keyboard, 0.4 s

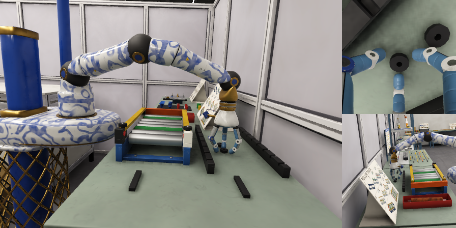R 213 267 741, 1 100 1, 96 -1 29, 44, tips 0 -31 147, 26 15 147, -26 15 147. Base. Camera 286, 1 19 98, 100 -4 0

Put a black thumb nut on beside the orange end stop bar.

> e1 x16 thumb 0 7 0 index -5 -3 0 middle 5 -3 0
